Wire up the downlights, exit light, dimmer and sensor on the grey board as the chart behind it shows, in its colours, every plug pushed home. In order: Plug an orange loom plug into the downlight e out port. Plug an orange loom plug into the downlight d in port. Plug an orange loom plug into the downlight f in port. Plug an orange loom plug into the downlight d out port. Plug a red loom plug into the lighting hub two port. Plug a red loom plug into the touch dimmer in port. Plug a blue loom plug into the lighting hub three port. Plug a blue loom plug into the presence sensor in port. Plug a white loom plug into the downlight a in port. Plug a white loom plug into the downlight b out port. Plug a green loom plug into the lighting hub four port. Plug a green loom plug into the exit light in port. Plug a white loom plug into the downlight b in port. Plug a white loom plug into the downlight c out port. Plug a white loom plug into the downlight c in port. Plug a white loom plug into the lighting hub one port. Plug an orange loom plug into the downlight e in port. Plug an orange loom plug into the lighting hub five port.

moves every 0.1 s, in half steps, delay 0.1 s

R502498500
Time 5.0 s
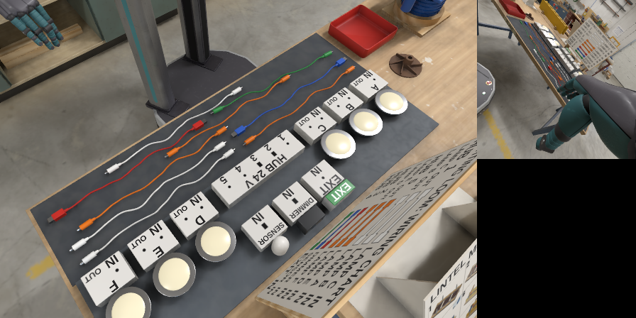C561 R382636413500600500590500456093t515490622i521603619m504605623r487605619l472602598e375587438

Rm500499500
Ri498500500m500485501r500493502l500498501
Ri496500500m500461494r500464501l501481507
Ri495500500m501443477r501442485l504457503
Rm502450466r503440464l509440482
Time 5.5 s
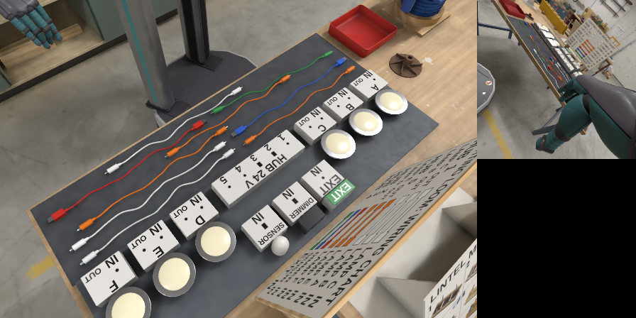C561 R382636413501600500590500456085t515490622i518603619m504577621r487582623l472590604e375587438

Rm502472471r504463462l509453467
Rr503485473
Rm501497494l502495488
Rr500499495l502498494
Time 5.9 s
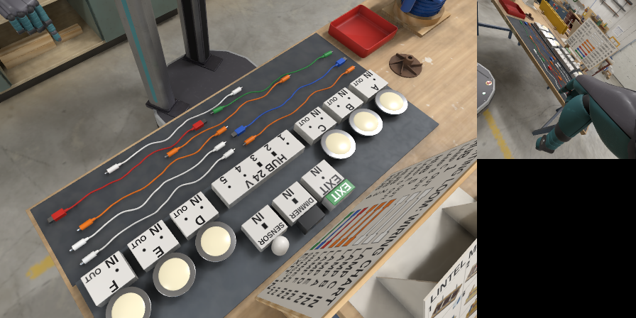C561 R382636413501600500590500456065t515490622i516603619m506537588r491532582l481534575e375587438

R508502489497502504500t500504500i500497501r500500497
R515506470493504505500t500508500i499494502
R523512447489506508500t500510500i499491502
R528518428484508514500t500510499i499490502
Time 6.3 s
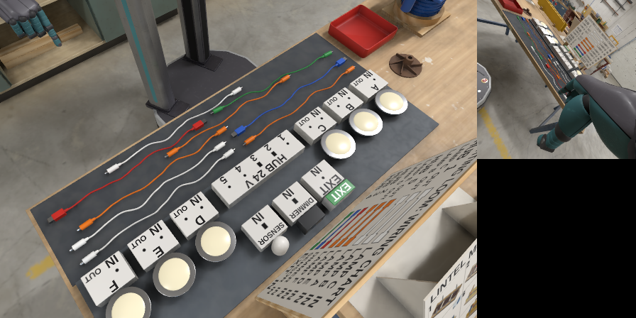C561 R384637408498600497589500454057t515496622i515599620m507536587r491532578l482532571e377587436

R534520416481508515500t500510496i500491498
R537520411479510515500t500511489i500491493
R537522407477510517500t500510487i500491488
R537524407477510517500t501509489i501491487
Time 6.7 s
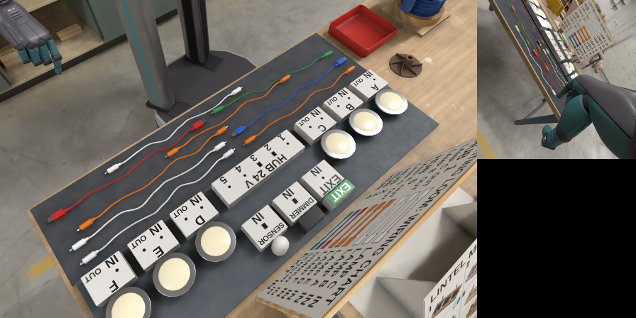C561 R390642389487598485585504447036t515510615i515586617m507536587r491532578l482532571e387590428

R537524407477512517500t501509493i502491491
R537522407477512517500t501510495i502490495
R537522407477510517500t501510497i501490498
R537524407477510517500t501504498i501494499
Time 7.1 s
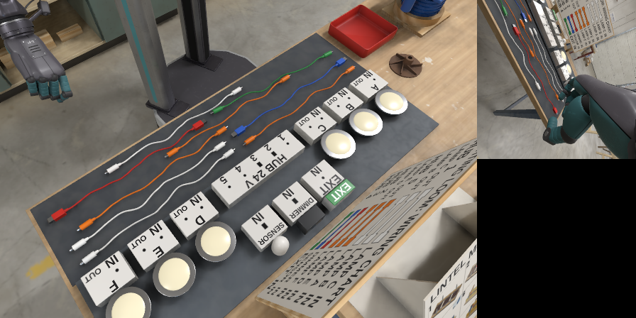C561 R397647368473592472580505440018t517522605i517574605m507536587r491532578l482532571e399596418

R537524407477510519500t501504500i501495500
R538524405477510519500
R538522405477510517500t500503500i500498500
R537524407477510517500t500500499i500498499
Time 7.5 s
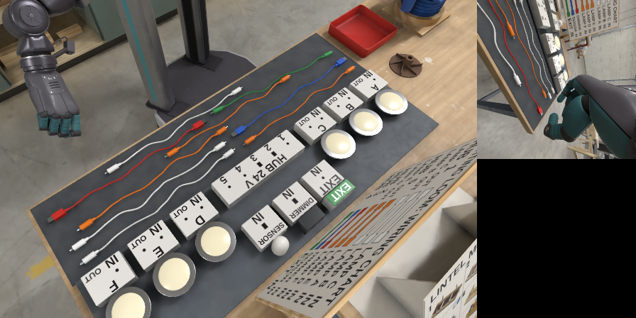C561 R403652347460583461575505434010t518527604i518567605m507536587r491532578l482532571e411604406

R538524405477510519500t500504498i501493497m500499496r500499496l501500498
R537526407477510517500t500501500i500500501m499500500r500499500l500501500
R536522415477510515500t500502500i500498500m499500500r500499499l501500500
R532520426482508513500t500499501i499503501m500501502r500500501l500500502
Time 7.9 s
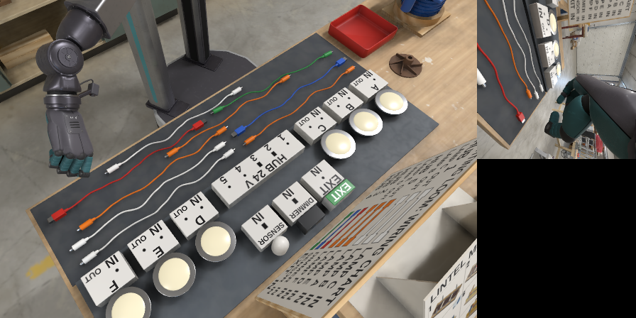C561 R410658327448571453569503427005t517530603i518564604m506536586r492531577l482532570e423613393

R526514441486506512500
R519510457489504508500
R512506476491502505500
R506502489495502503500
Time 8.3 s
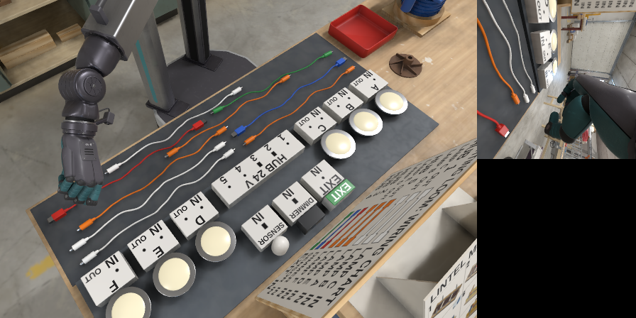C561 R414660316441563450565501424007t517529604i518566605m506537587r492531578l481532571e431621384

hold
hold
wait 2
R504498501
R506496501
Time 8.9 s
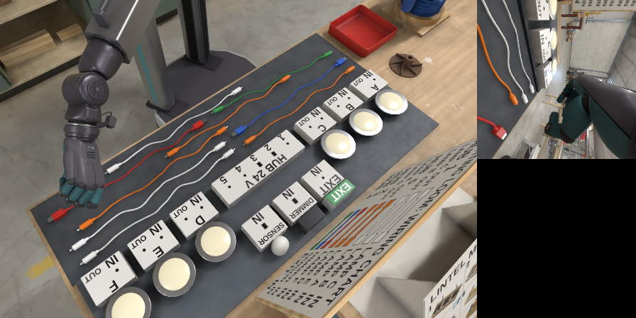C561 R414661314440561449565500424008t517529604i518566605m506537587r492531578l481532571e432622383

hold
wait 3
R504498503
B499499500
R506498501
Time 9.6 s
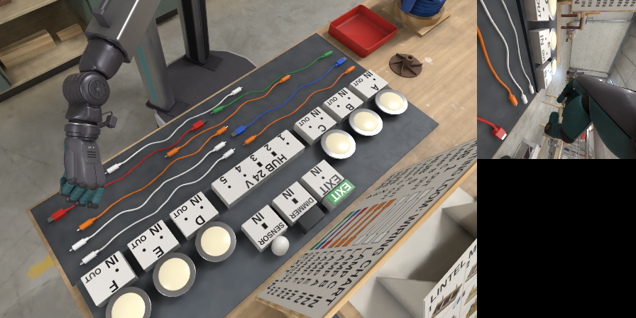C561 R415661314440562449565500424008t517529604i518566605m506537587r492531578l481532571e433622383

R506498501 B499498500
R508498503 B499498500
R508498503 B498498500
R510498504 B498497500
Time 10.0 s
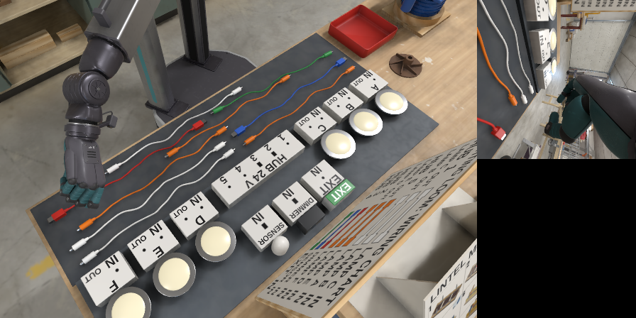C561 R415661314440562449565500424008t517529604i518566605m506537587r492531578l481532571e433622383

R509498506 B498497500
R510500504 B497497500
R511498506 B497496500
R511498506 B497496500
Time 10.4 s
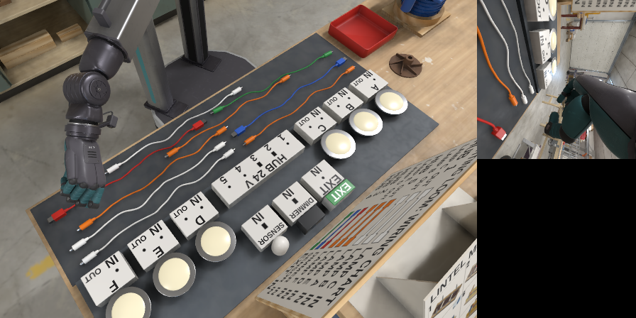C561 R415661314440561449565500424008t517529604i518566605m506537587r492531578l481532571e432622383

R512500504 B497496500
R513498506 B496495500
R513498506 B496494499
R513498506 B495494499
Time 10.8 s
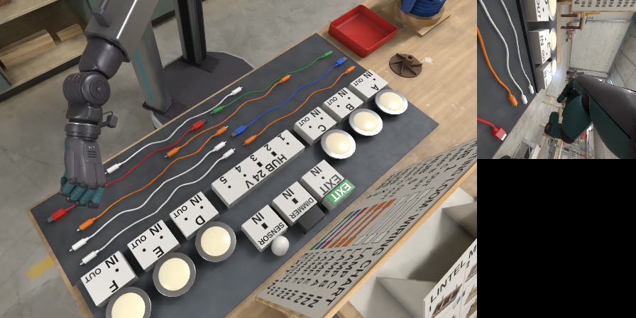C561 R415660314440561449565500424008t517529604i518566605m506537587r492531578l481532571e432622383

R517500507 B495494500
R517498509 B495494500
R517498509 B495494500
R519498509 B495493500
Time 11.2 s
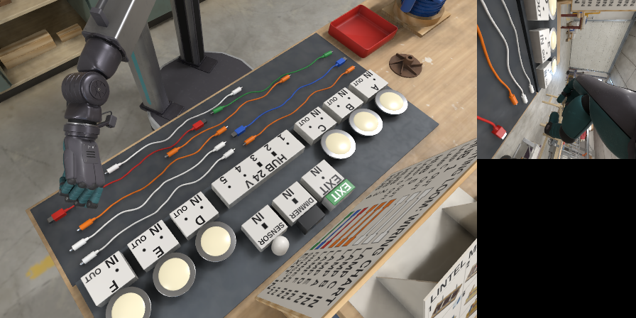C561 R414660314440562449565500424008t517529604i518566605m506537587r492531578l481532571e431622383

R519500509 B495492500
R519500507 B494492500
R519498509 B494492500
R520498511 B494492500
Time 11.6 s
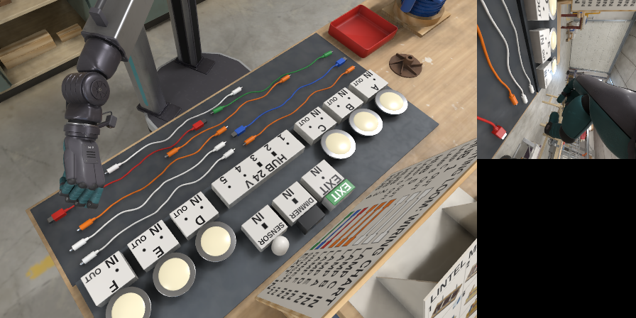C561 R414661314440561449565500424008t517529604i518566605m506537587r492531578l481532571e431622383

R523498510 B493492499
R523498510 B493491499
R522498512 B493491500
R525500510 B493491500
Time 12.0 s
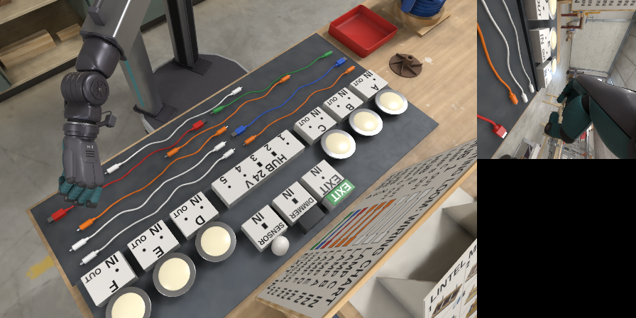C561 R414660315440561449564500424008t517529604i518566605m506537587r492531578l481532571e430621384

R524498512 B492490500
R524498512 B492490500
R524500512 B492490500
R528500513 B492489499
